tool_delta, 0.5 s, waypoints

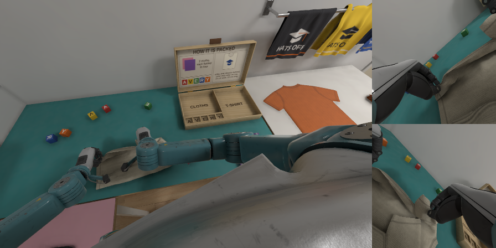R -178 564 288, -8 97 21, -34 -23 91, 0, tips 16 42 122, 20 56 125, 4 53 123. L -383 596 224, -11 95 29, 33 31 -89, 0, tips 16 -43 122, 21 -56 124, 4 -55 124. Base. Head -26 56. Camera 1424, 0 83 56, 100 0 0

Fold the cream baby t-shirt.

R500461511492500500500t502511496i500490496m500499499 L500517503512499500500t501490496i500509497m500502499 B500500500 E501500
